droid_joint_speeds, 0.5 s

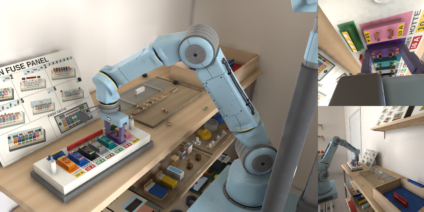R joints -39 28 -20 100 -4 64 89, 517 206 64, -1 1 -100, -100 6 1, 57. Torso joints 424. Base. Camera -158 892 677, 50 -73 -47, -81 -59 5

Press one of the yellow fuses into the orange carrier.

[0.00, -0.01, 0.00, -0.02, -0.02, 0.03, -0.01, 0.16, 0.000, 0.000, 0.000, 0.000]
